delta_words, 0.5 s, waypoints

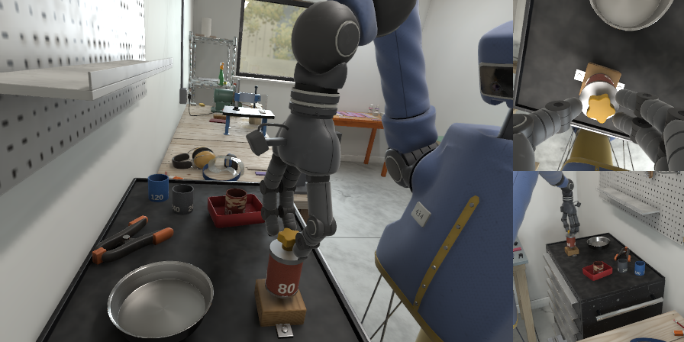R 77 236 373, 0 100 0, -38 0 92, 37, tips 0 -31 177, 15 29 178, -15 29 178. Camera 385, 4 36 93, 99 -10 0

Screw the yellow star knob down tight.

R right 1 away 2 ccw 62 close 1t500500500i500500500m500500500
